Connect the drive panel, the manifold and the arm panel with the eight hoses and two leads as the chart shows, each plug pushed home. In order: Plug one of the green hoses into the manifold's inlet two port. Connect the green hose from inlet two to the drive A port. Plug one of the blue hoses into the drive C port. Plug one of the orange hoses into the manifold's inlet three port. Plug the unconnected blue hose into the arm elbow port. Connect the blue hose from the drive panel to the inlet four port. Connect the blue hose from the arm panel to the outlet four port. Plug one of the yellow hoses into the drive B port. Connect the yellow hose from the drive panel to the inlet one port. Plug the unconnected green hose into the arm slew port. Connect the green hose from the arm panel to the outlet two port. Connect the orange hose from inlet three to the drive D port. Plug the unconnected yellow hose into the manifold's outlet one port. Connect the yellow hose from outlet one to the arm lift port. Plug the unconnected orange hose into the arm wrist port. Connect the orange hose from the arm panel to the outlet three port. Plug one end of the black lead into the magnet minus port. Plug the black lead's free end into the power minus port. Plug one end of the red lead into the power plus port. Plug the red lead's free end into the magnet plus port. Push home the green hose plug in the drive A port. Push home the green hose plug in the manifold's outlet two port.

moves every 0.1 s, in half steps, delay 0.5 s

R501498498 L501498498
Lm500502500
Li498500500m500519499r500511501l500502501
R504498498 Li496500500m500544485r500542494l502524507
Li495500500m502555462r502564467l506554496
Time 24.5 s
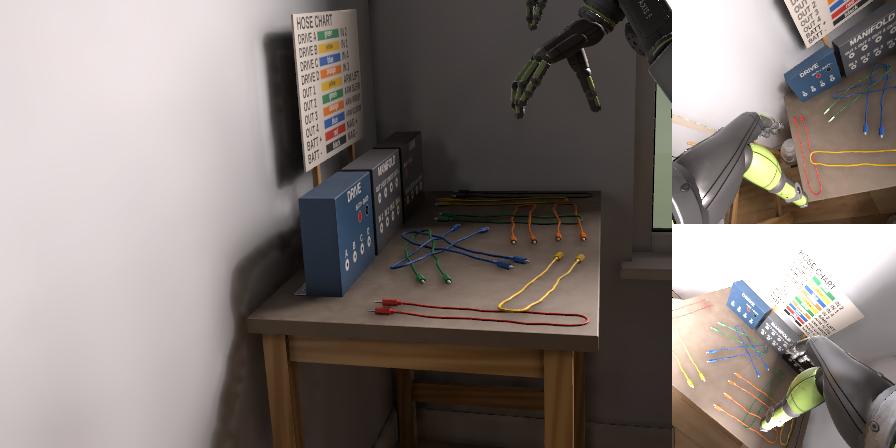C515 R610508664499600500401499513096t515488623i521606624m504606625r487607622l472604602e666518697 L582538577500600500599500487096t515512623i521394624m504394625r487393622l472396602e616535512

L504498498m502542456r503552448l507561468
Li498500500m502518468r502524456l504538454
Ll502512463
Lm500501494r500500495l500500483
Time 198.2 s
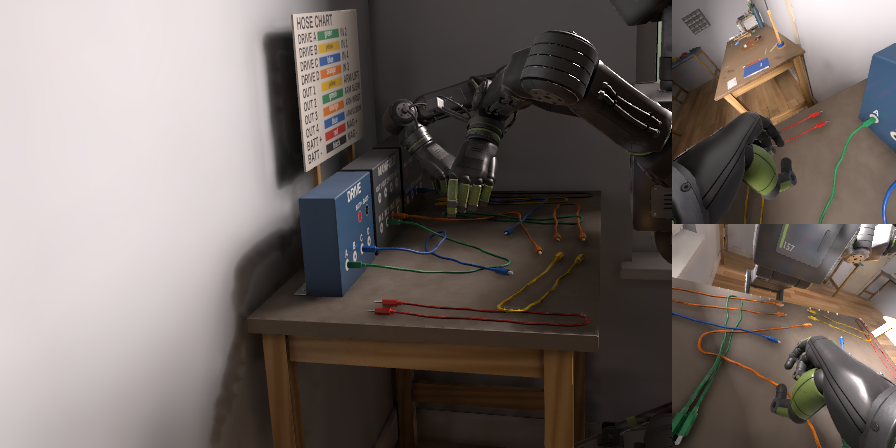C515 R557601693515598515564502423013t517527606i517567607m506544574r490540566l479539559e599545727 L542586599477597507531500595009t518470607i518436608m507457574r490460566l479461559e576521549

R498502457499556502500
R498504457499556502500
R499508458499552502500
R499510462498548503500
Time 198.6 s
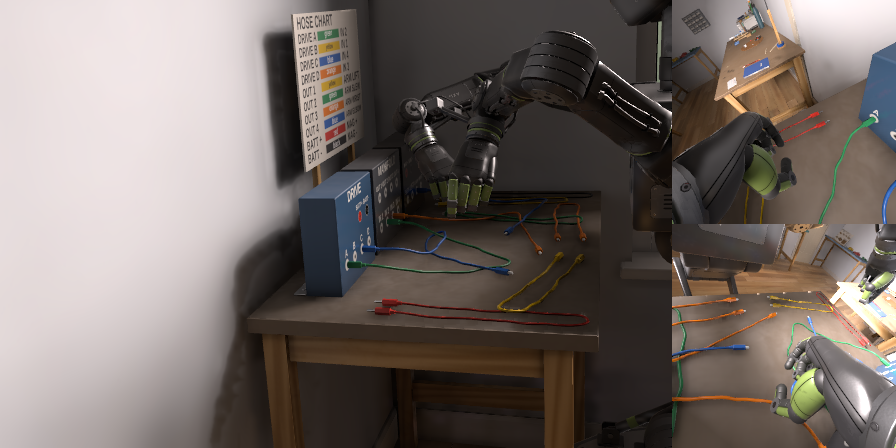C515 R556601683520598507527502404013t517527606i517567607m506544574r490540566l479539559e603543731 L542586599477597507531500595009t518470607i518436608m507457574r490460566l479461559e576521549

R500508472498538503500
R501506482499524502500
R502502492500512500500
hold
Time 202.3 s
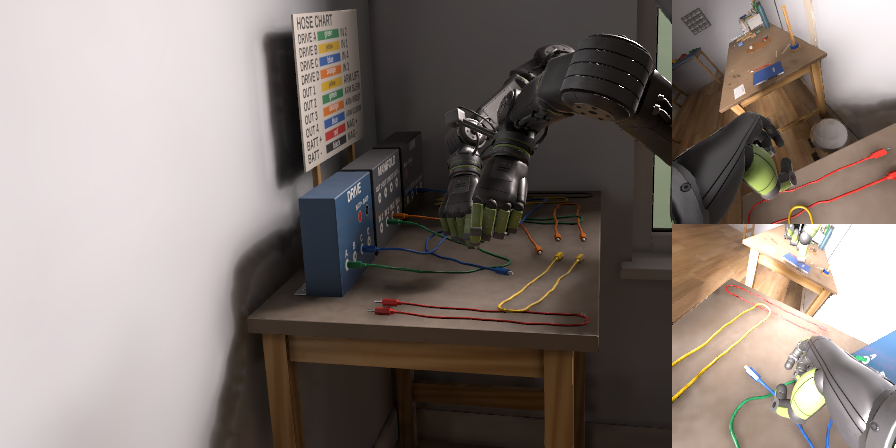C515 R557607620518598491455500410013t517527606i517567607m506544574r490540566l479539559e612534690 L545586554477597508531500595009t518470607i518436608m507457574r490460566l479461559e578521504

R537530480
R544536477
R532538484
R517534491
R508524498
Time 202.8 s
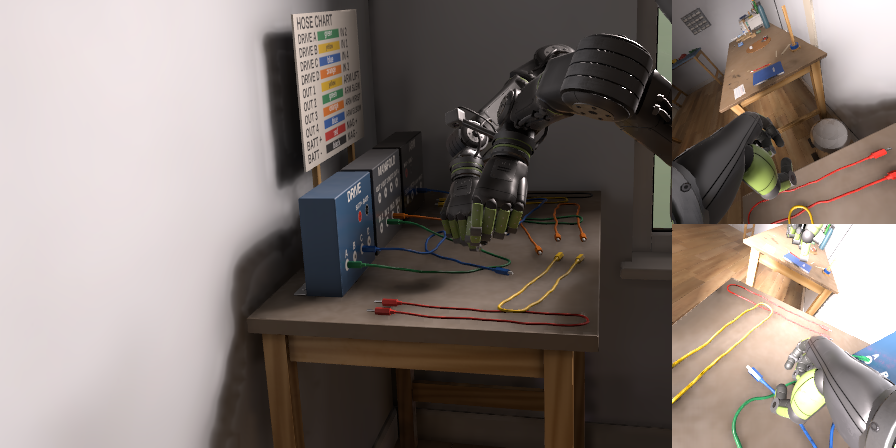C515 R559609619518598491456500410013t517527606i517567607m506544574r490540566l479539559e612534690 L545586555477597508531500595009t518470607i518436608m507457574r490460566l479461559e578521504

R504514500
R502506501
hold
hold
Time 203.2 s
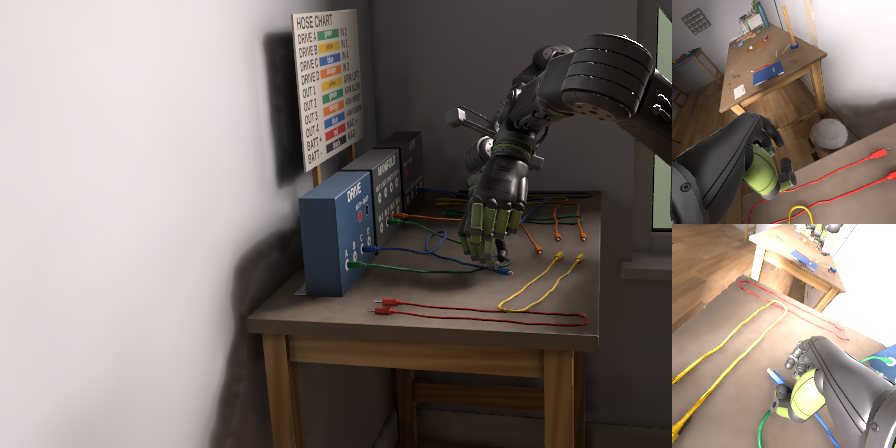C515 R566617615518598492455500410013t517527606i517567607m506544574r490540566l479539559e612535690 L545586554477597508531500595009t518470607i518436608m507457574r490460566l479461559e578521504

Rt500505500i500495500
hold
hold
Ri500495500
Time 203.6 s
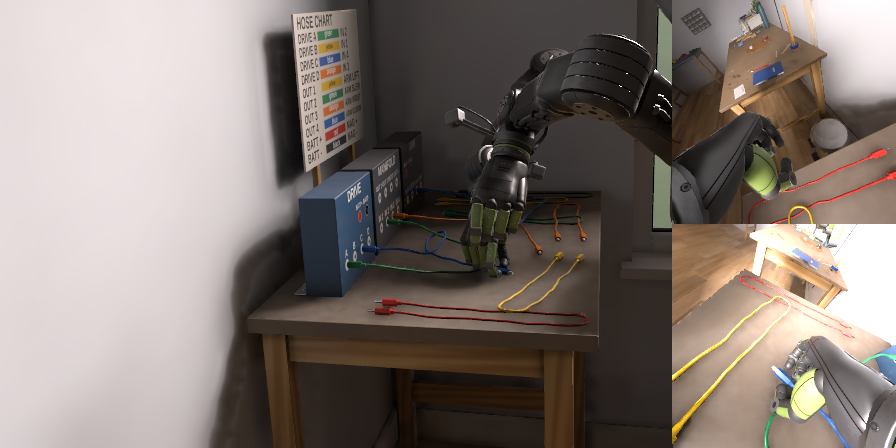C515 R566620615518598491455500410013t517527606i517567607m506544574r490540566l479539559e611537690 L545586554477597508531500595009t518470607i518436608m507457574r490460566l479461559e578521504

hold
Rt500501500i500495500
Rt500503500i500495500
Ri500497500
Rt501504498i501496497m500500499r500500499
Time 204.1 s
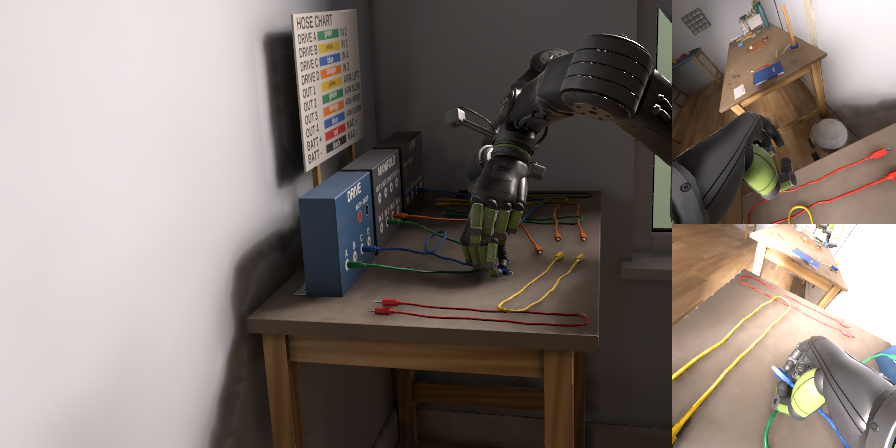C515 R566620615518598491455500410007t517532606i518563608m506543574r490540566l479539559e611537690 L545586554477597508531500595009t518470607i518436608m507457574r490460566l479461559e578521504

Rt501509495i502491494m500500497r500500497l500500498
Rt502514492i503486491l501500497
Ri503488493m500500497r500500497
Rt502514492i503486492m500500497r500500497l501501497
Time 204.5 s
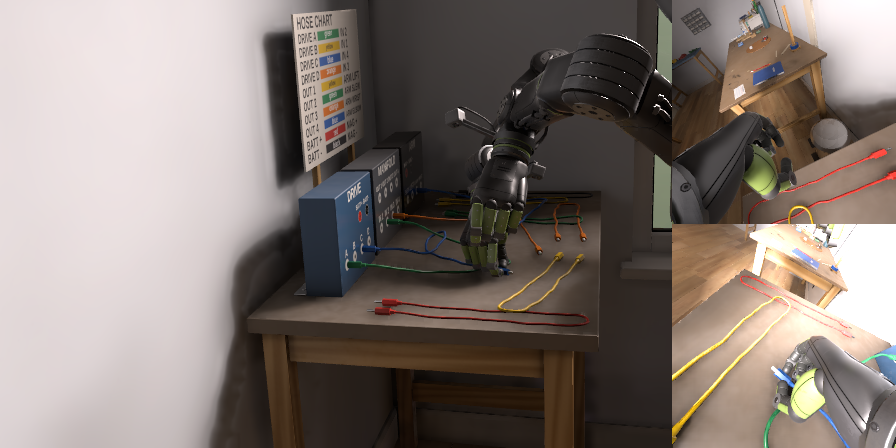C515 R566620615518598491455500410003t517533607i518558608m506543574r490540566l479539559e611537690 L545586554477597508531500595009t518470607i518436608m507457574r490460566l479461559e578521504

Rm500500497r500500497
Rm500500497r500500497l500500498
Rm500500497r500500497l500500498
R502494501
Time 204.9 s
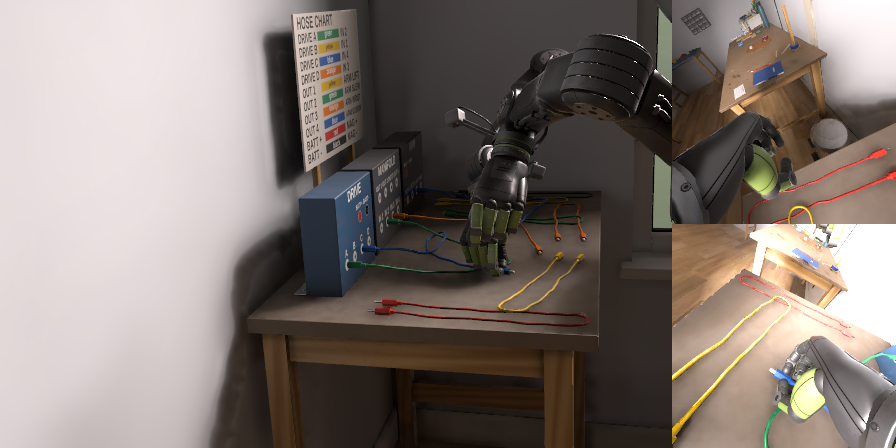C515 R566620615518598491455500410001t517535606i519557607m506544571r490540563l479539557e611537690 L545586554477597508531500595009t518470607i518436608m507457574r490460566l479461559e578521504

R502488501500498500500m500500497r500501497l500501498
R502478504500494500500
R505470508500490500500
R508470518500478500500m500501498r499501499l500501499
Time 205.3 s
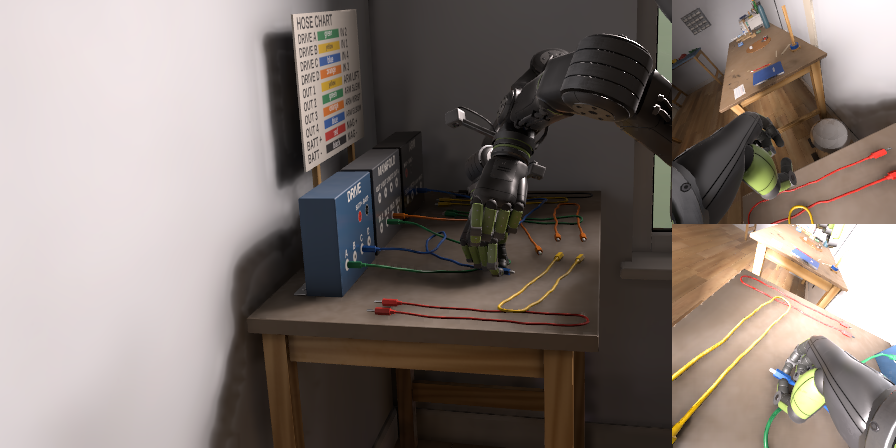C515 R566620615518598491455500411000t518535606i518557608m507544567r490540560l479539554e611537690 L545586554477597508531500595009t518470607i518436608m507457574r490460566l479461559e578521504

R512474528503464499500
R515484537503452499500
R518490541503446499500t501513493i503486491r500502499l500501499
R520492542503444499500
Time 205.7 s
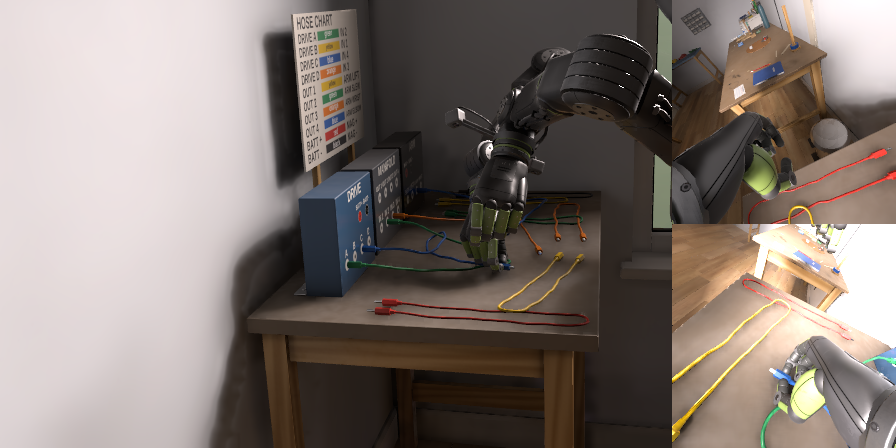C515 R566617616518598492458500409000t518535606i518557608m507544564r490541557l479540552e611536690 L545586554477597508531500595009t518470607i518436608m507457574r490460566l479461559e578521504

R520492542503442499500
R517492545503442499500
R514492548503444499500
R508490553503444502500
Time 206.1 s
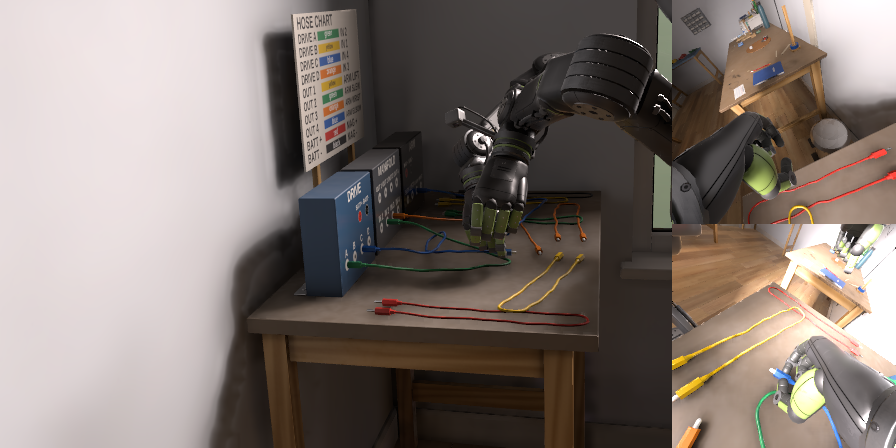C515 R569613622519598499486502401000t518535606i518557608m507545563r490542556l478541551e612539693 L545586554477597508531500595009t518470607i518436608m507457574r490460566l479461559e578521504

R504490560503444502500
R501490566503444502500
R500490567503442502500
R497488568503442502500
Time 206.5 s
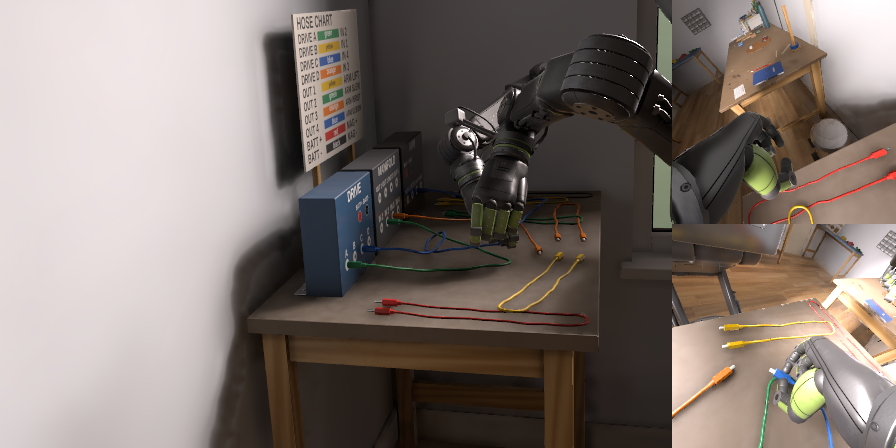C515 R572611633517598509529504404000t518535606i519557608m507545563r490543556l478542550e611543693 L545586555477597508531500595009t518470607i518436608m507457574r490460566l479461559e578521504

R497488568503444502500
R494488569503444502500
R493488568502442504500
R487490565502442504500
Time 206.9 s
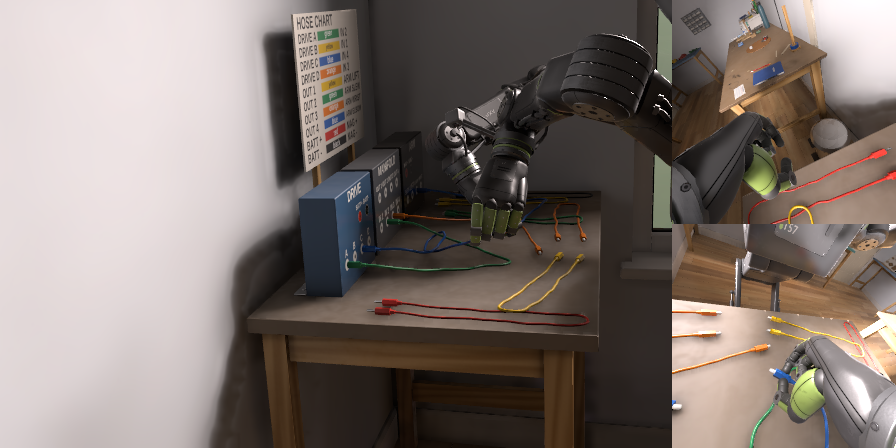C515 R572609646510598516565506425000t518535606i519557608m507545563r490543556l478542550e609544692 L545586555477597508531500595009t518470607i518436608m507457574r490460566l479461559e578521504

R483492560502444504500
R480492558502444504500e503490499
R477492558500444504500e506484501
R477492558500442504500e510470499
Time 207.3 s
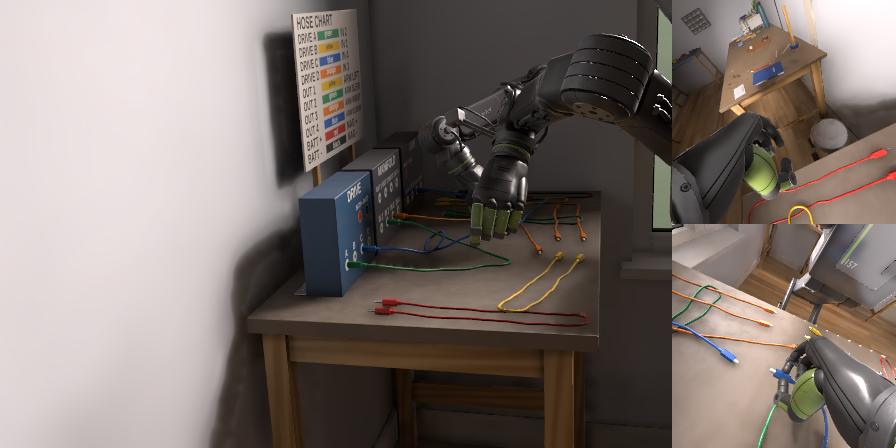C515 R570607661500598520591508459000t518535606i519557608m507545563r490543556l478542550e609544691 L545586555477597508531500595009t518470607i518436608m507457574r490460566l479461559e578521504

R477492558500442504500e514472504
R478488552500444504500
R477486547498444503500
R475482539498442503500
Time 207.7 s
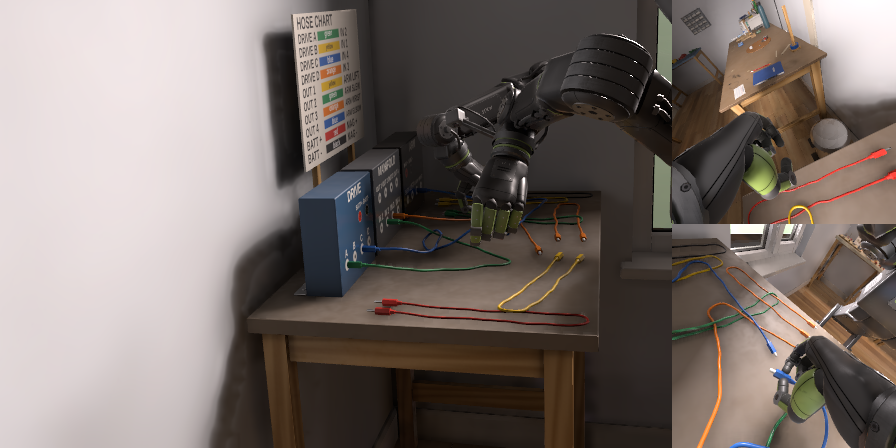C515 R566606674490598518599511500000t518535606i519557608m507545563r490543556l478542550e610542692 L545586555477597508531500595009t518470607i518436608m507457574r490460566l479461559e578521504

R473482530498444503500
R472488523498444503500
R472496520499444502500
R472508520499444502500
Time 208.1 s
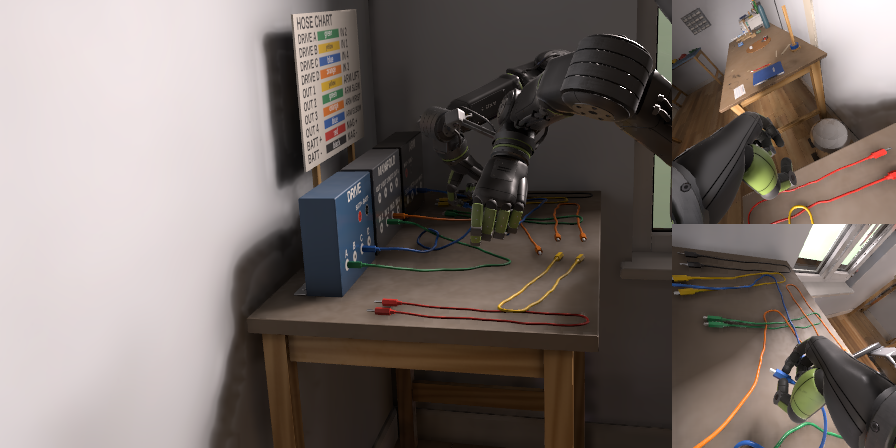C515 R560604686480597510590514541000t518535606i519557608m507545563r490543556l478542550e613537693 L545586555477597508531500595009t518470607i518436608m507457574r490460566l479461559e578521504

R473520521496446502500
R477530519496454502500
R479532516497464501500
R485524510499478502500
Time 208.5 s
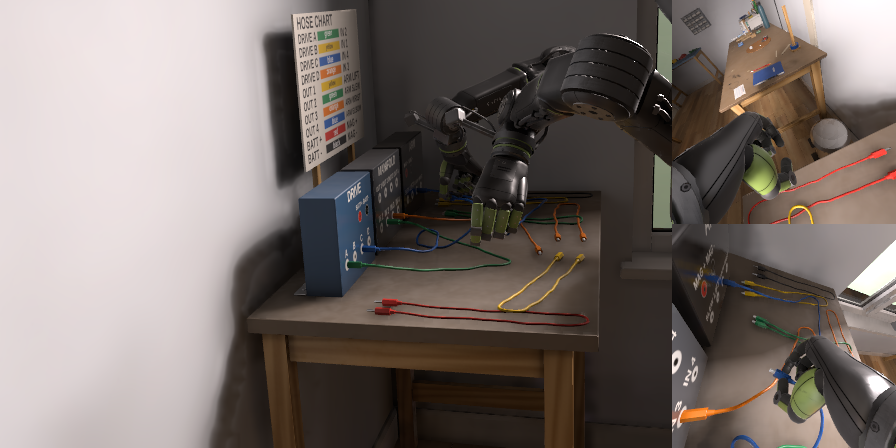C515 R554602692476597499565516574000t518535606i519557608m507545563r490543556l478542550e617535697 L545586555477597508531500595009t518470607i518436608m507457574r490460566l479461559e578521504

R491512507499490502500
hold
hold
hold
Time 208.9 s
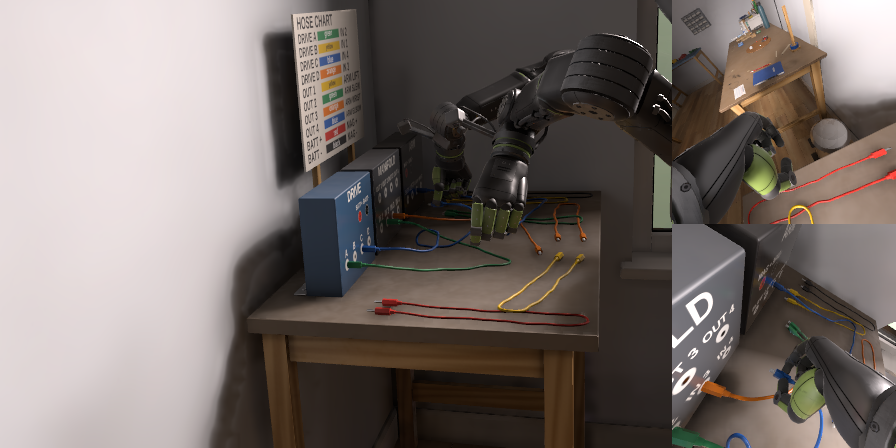C515 R548607696478597488533519593000t518535606i519557608m507545563r490543556l478542550e620538701 L545586555477597507531500595009t518470607i518436608m507457574r490460566l479461559e578521504

hold
hold
R486498504
R472498509502502501500
R461498512
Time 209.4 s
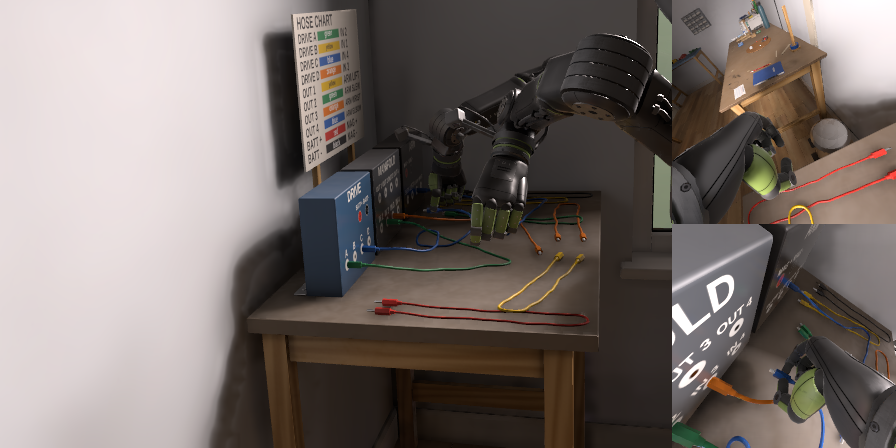C515 R546609697478597486526519595000t518535606i519557608m507545563r490543556l478542550e620540702 L545586555477597507531500595009t518470607i518436608m507457574r490460566l479461559e578521504

R458496512501502503500
R463496511
R471498510
R479498508
R486498504
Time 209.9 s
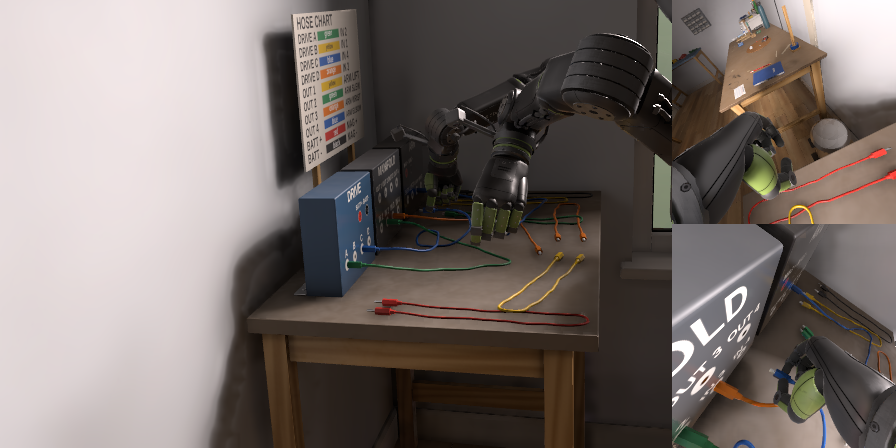C515 R542609698478597487527519595000t518535606i519557608m507545563r490543556l478542550e618541700 L545586555477597507531500595009t518470607i518436608m507457574r490460566l479461559e578521504

R491496504
R492496502
R494498503
R495498501
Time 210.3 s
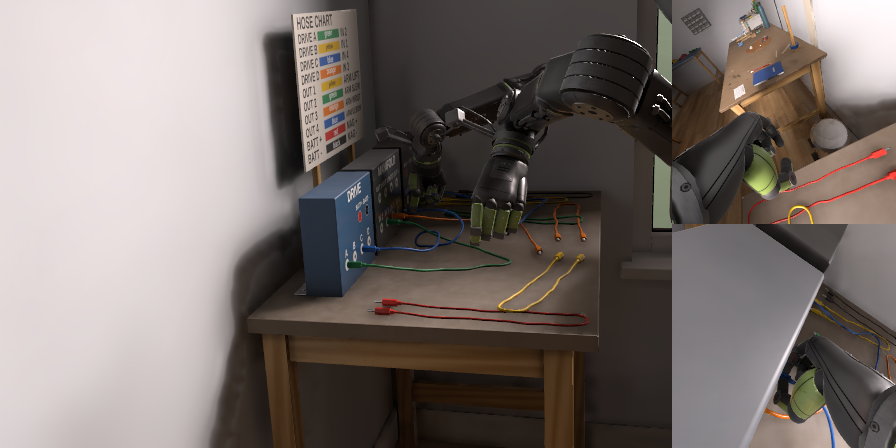C515 R534609700477596487527519594000t518535606i519557608m507545563r490543556l478542550e612544695 L545586555477597507531500595009t518470607i518436608m507457574r490460566l479461559e578521504

hold
R497498501
hold
hold
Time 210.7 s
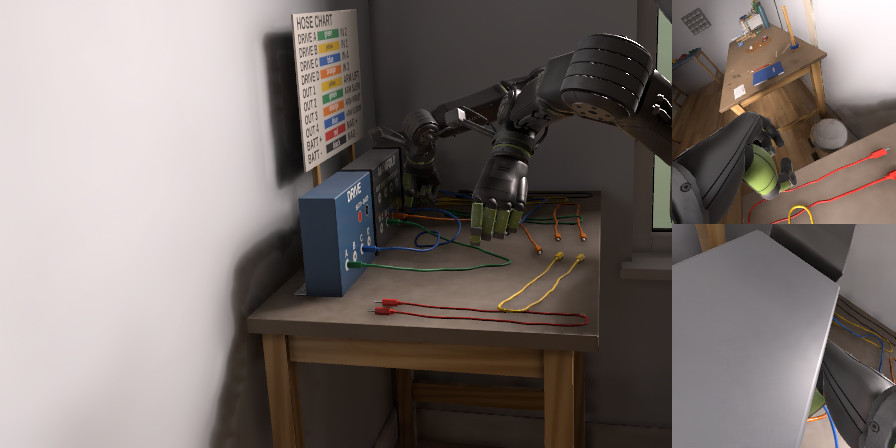C515 R531609701477596487527519594000t518535606i519557608m507545563r490543556l478542550e610545693 L545586555477597507531500595009t518470607i518436608m507457574r490460566l479461559e578521504

hold
R496496500
R493496500
R492498502
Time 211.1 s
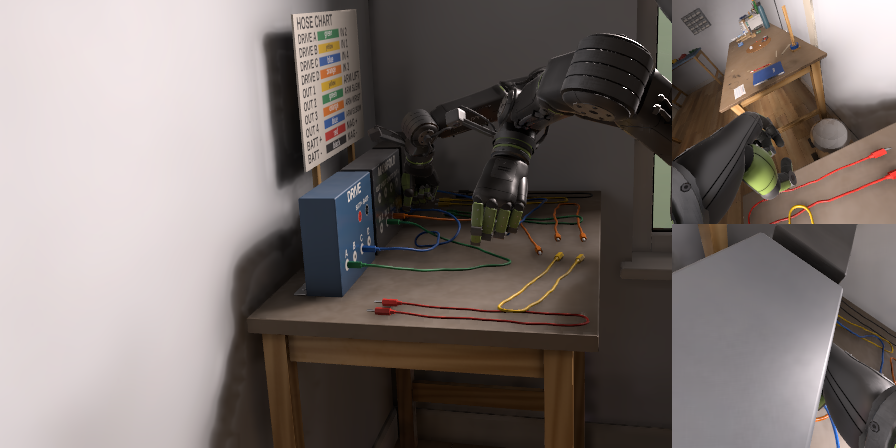C515 R531609702477596487527519594000t517535606i519557608m507545563r490543556l478542550e610545693 L545586555477597507531500595009t518470607i518436608m507457574r490460566l479461559e578521504

R490498501
R490496501
R490496501
hold
hold
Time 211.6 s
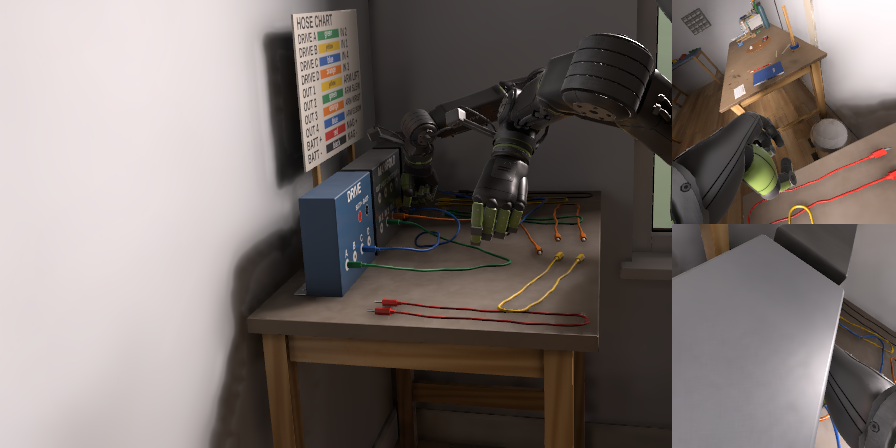C515 R530609702477596487527519594000t516536605i519557608m507545563r490543556l478542550e609546692 L545586555477597507531500595009t518470607i518436608m507457574r490460566l479461559e578521504

R496496500
hold
Rt504512494i503485490
hold
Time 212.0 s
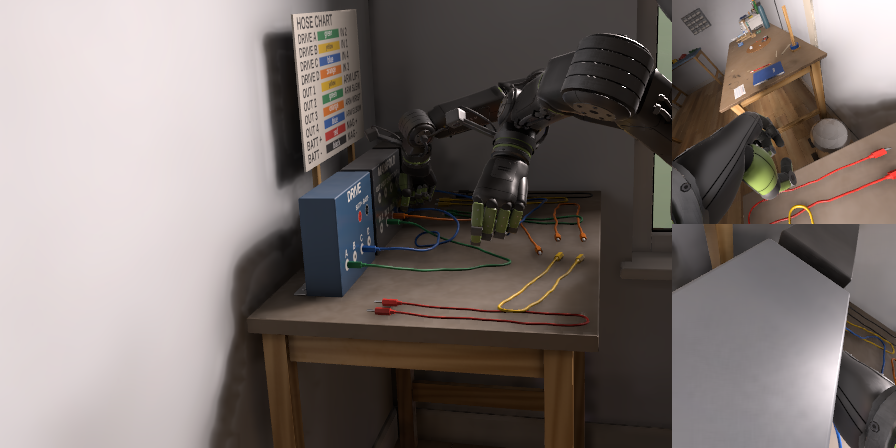C515 R529609702477596487527519594000t516536605i519557608m507545563r490543556l478542550e608546691 L545586555477597507531500595009t518470607i518436608m507457574r490460566l479461559e578521504

R493496500
hold
hold
hold
R500494500
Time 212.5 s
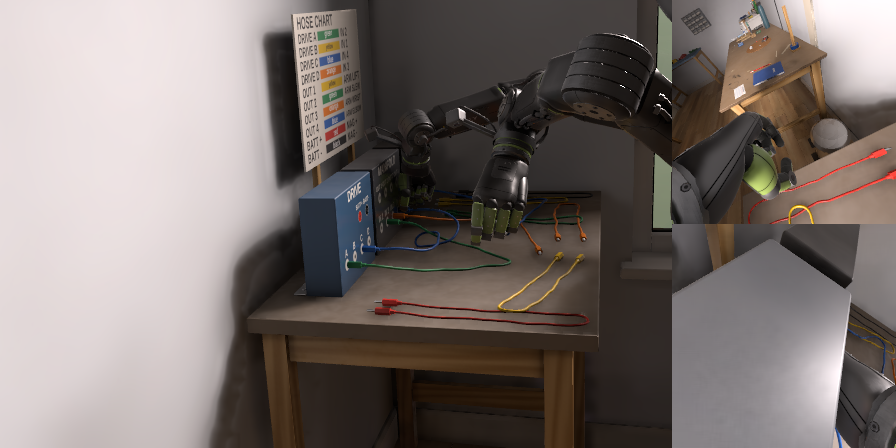C515 R529609702477596487527519594000t516536605i519557608m507545563r490543556l478542550e608546691 L545586555477597507531500595009t518470607i518436608m507457574r490460566l479461559e578521504

R506494497
hold
hold
hold
R502496497501500503500t501507497i501492495
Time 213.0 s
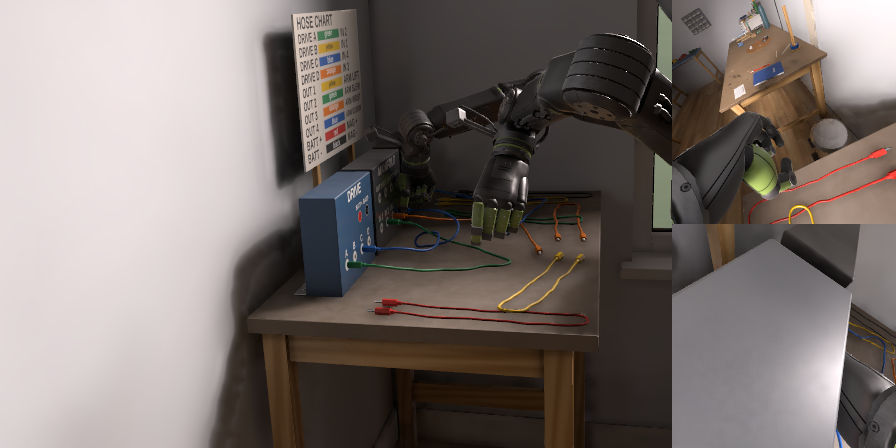C515 R529609702477596487528519594000t516535605i519557608m507545563r490543556l478542550e608547691 L545586555477597507531500595009t518470607i518436608m507457574r490460566l479461559e578521504

R501496498t499500500i500499500
R501496498501500503500t500498500i500502500
Rt500495502i500504500
R500496500501500498500t500494501i499506499m500499503r500499502l500499501
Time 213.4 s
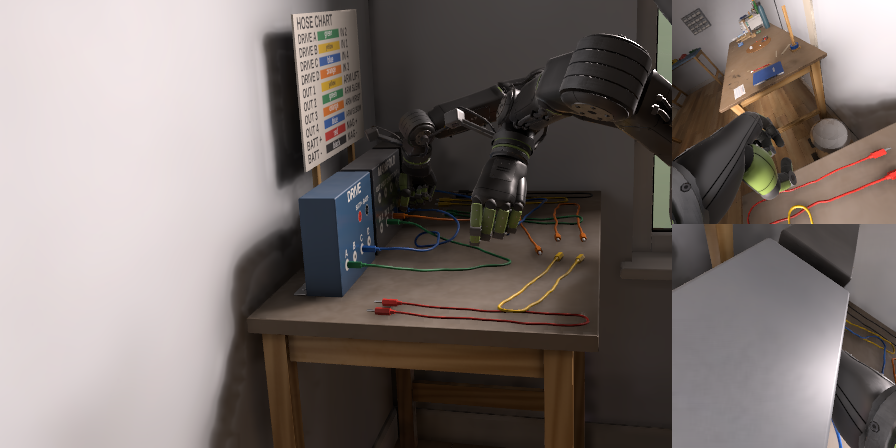C515 R529609702477596487527519594000t518535606i519557608m507545563r490543556l478542550e609546692 L545586555477597507531500595009t518470607i518436608m507457574r490460566l479461559e578521504

R502494501500500496500t500497500i499506499m500499506r500497503l501498505
R504488500i499503500r500499505l500499504
R511482502i500501500m500500506r500499503l501498504
R527474497504502500500m500500506r500501505l500499504
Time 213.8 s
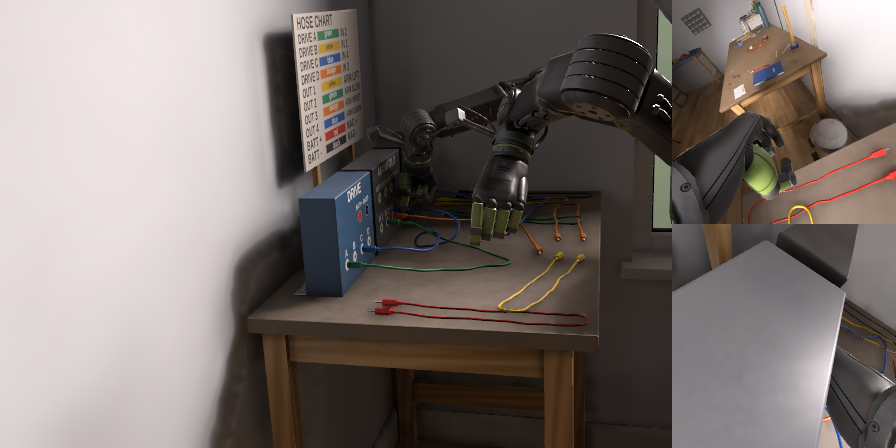C515 R529609702475596487527519594002t517534606i518558608m507545563r490543556l478542550e610545692 L545586555477597507531500595009t518470607i518436608m507457574r490460566l479461559e578521504

R545470487512502500500r500499505l501499504
R559470479517504499500r500499505
R565474476517506499500m500500501
R552482479513504498500l500500501
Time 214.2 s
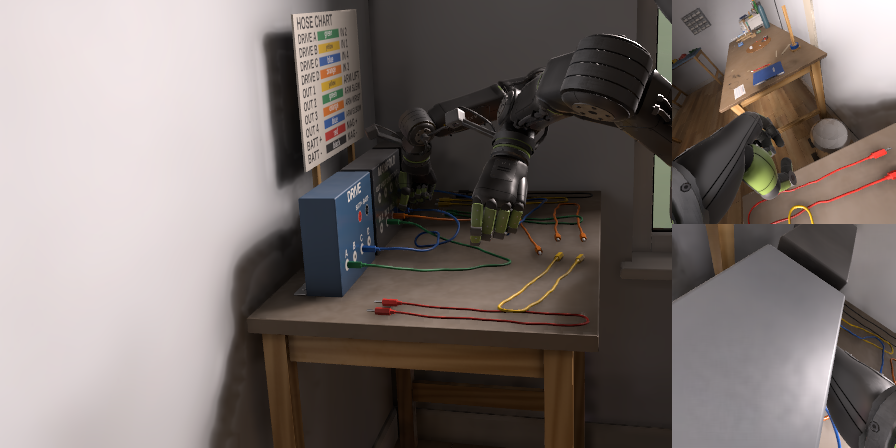C515 R529608702477596488527519594009t517530606i518565607m507544568r490541559l478540554e609545692 L545586555477597508531500595009t518470607i518436608m507457574r490460566l479461559e578521504

R532490489
R515494495503500499500
hold
hold
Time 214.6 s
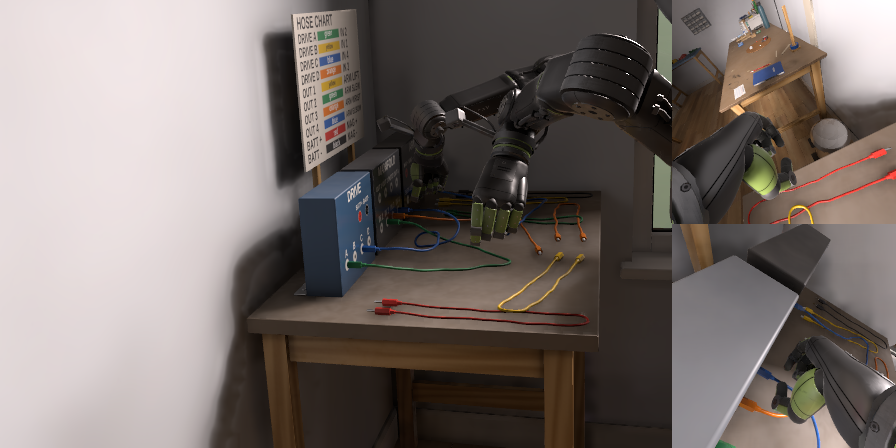C515 R538602700477597495529511595009t517530606i518564608m507543573r490540565l479539559e614539695 L545586555477597507531500595009t518470607i518436608m507457574r490460566l479461559e578521504

hold
hold
R516498505500504500500t500497500i500503500
R531500511501506498500
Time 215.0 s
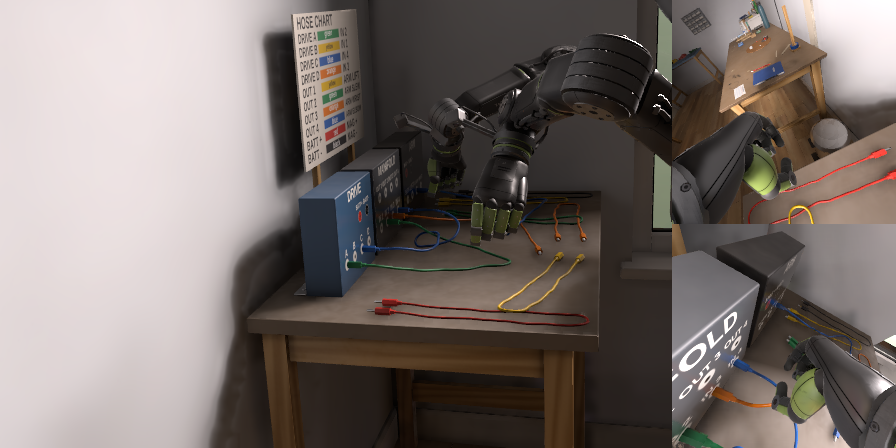C515 R545600697477597502531505595009t517530606i518564608m507543574r490540566l479539559e618535697 L545586555477597507531500595009t518470607i518436608m507457574r490460566l479461559e578521504

R555500521501510498500
R574500528502514497500
R586500532502516497500
R590502532500516496500
R587506530500516496500e555496533
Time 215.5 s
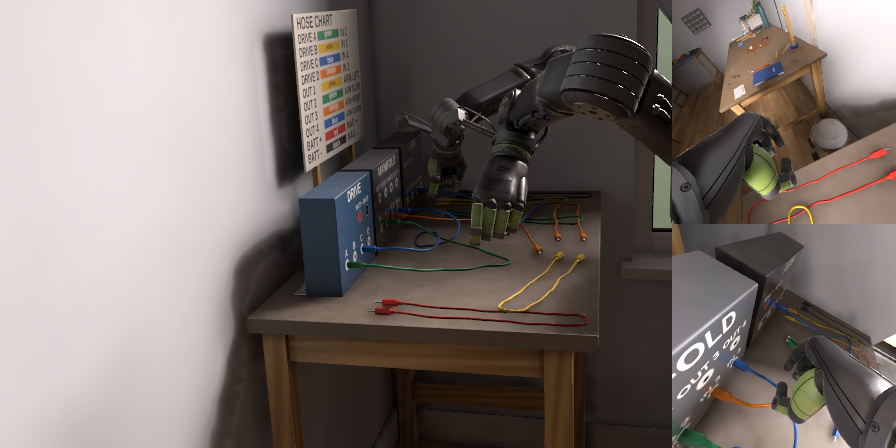C515 R546600697477597503532505595010t517530606i518565608m507543574r490540566l478539559e619535698 L545586555477597507531500595009t518470607i518436608m507457574r490460566l479461559e578521504

R577512527503514495500
R564520521502512497500
R552526519500510496500
R536522514499508497500
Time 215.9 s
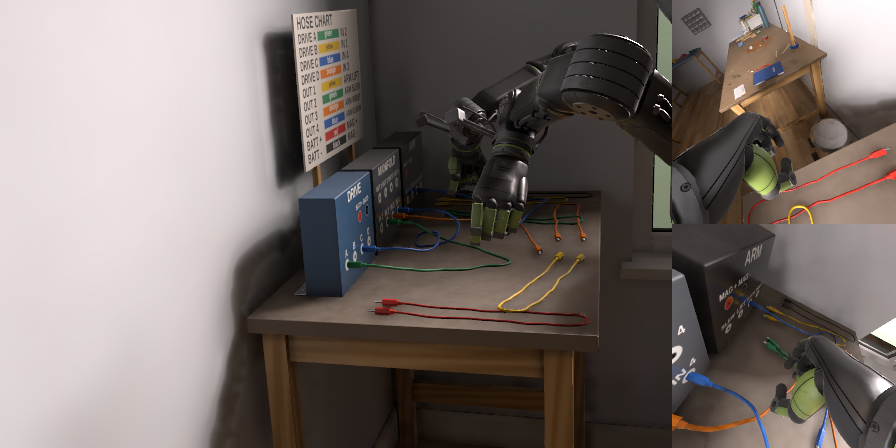C515 R561600703479598506540503591013t518527606i518567608m507543574r490540566l479539559e628534705 L545586555477597508531500595009t518470607i518436608m507457574r490460566l479461559e578521504

R521514508501504498500
R511506502
hold
hold
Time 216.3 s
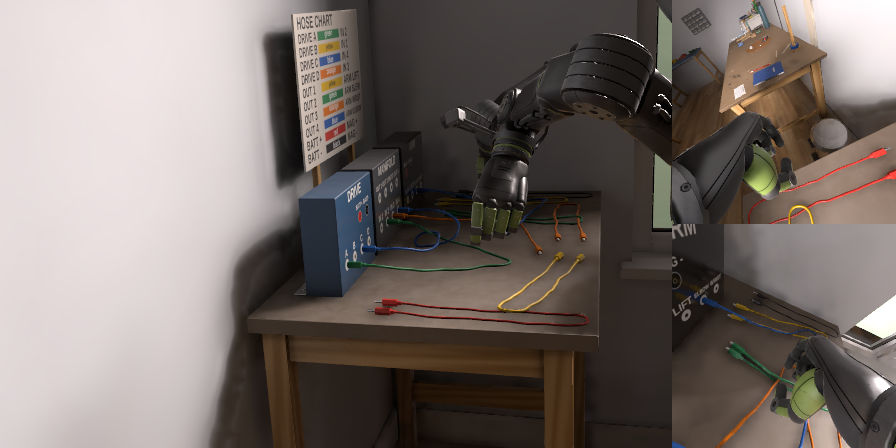C515 R578603709482598509550501587013t518527606i518567608m507543574r490540566l479539559e639535712 L545586555477597508531500595009t518470607i518436608m507457574r490460566l479461559e578521504

hold
hold
R492508505t500505500i500495500
R482520510
